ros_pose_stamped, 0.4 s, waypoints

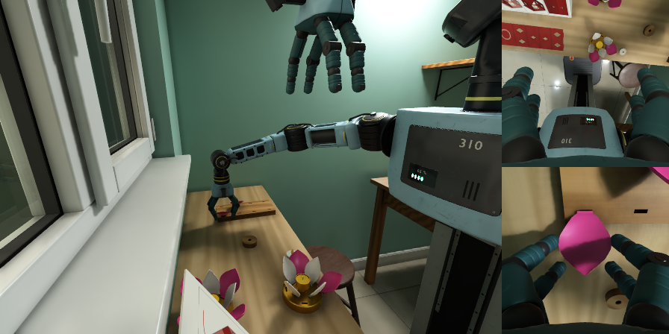R 504 -502 54, 0 0 -100, -100 7 0, 55, tips 19 -36 131, 19 35 131, -19 33 131, -19 -33 131. L 411 -28 512, 0 0 -100, 0 -100 0, 112, tips 19 66 131, 19 -66 131, -19 -66 131, -19 66 131. Base. Camera 631 314 498, -27 -92 -30, -96 29 -3
right_pose: {position: {x: 0.5036, y: -0.5023, z: 0.0540}, orientation: {x: 0.682, y: -0.731, z: -0.002, w: 0.001}}
right_gripper: {position: 0.0554}
right_thumb: {thumb_x: 0.0189, thumb_y: -0.0361, thumb_z: 0.1309}
right_index: {index_x: 0.0186, index_y: 0.0355, index_z: 0.1312}
right_middle: {middle_x: -0.0186, middle_y: 0.0325, middle_z: 0.1309}
right_ring: {ring_x: -0.0186, ring_y: -0.0326, ring_z: 0.1311}
left_pose: {position: {x: 0.4113, y: -0.0284, z: 0.5118}, orientation: {x: -1.000, y: 0.000, z: 0.001, w: 0.001}}
left_gripper: {position: 0.1117}
left_thumb: {thumb_x: 0.0186, thumb_y: 0.0661, thumb_z: 0.1310}
left_index: {index_x: 0.0186, index_y: -0.0661, index_z: 0.1310}
left_middle: {middle_x: -0.0186, middle_y: -0.0661, middle_z: 0.1310}
left_ring: {ring_x: -0.0186, ring_y: 0.0661, ring_z: 0.1310}
base: {forward: 0.0000, left: 0.0000, turn_left: 0.000}

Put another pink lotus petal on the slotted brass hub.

right_pose: {position: {x: 0.5031, y: -0.5023, z: 0.0643}, orientation: {x: 0.683, y: -0.731, z: -0.003, w: 0.003}}
right_gripper: {position: 0.0379}
right_thumb: {thumb_x: 0.0190, thumb_y: -0.0320, thumb_z: 0.1313}
right_index: {index_x: 0.0186, index_y: 0.0298, index_z: 0.1312}
right_middle: {middle_x: -0.0186, middle_y: 0.0300, middle_z: 0.1309}
right_ring: {ring_x: -0.0186, ring_y: -0.0301, ring_z: 0.1311}
left_pose: {position: {x: 0.4109, y: -0.0284, z: 0.5119}, orientation: {x: -1.000, y: 0.000, z: 0.000, w: 0.000}}
base: {forward: 0.0001, left: 0.0003, turn_left: 0.000}
